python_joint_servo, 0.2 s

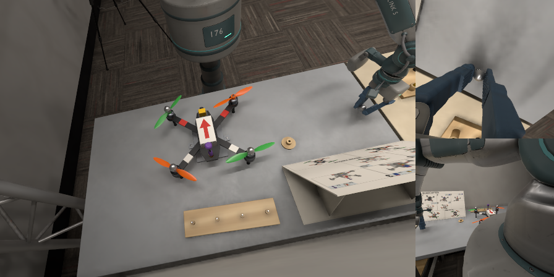R joints -25 79 52 0 49 -64, 682 304 32, 0 0 -100, -100 1 0, 22. Torso joints 338. Base. Camera 846 -328 684, -45 10 -89, 45 89 -12
arm.servo_j([-0.436, 1.387, 0.900, 0.003, 0.849, -1.124])
arm.gripper.move(0.022)
torso.move(0.338)
base.move(0.000, 0.000, 0.000)

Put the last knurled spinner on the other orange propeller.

arm.servo_j([-0.408, 1.256, 1.120, 0.002, 0.764, -1.166])
arm.gripper.move(0.000)
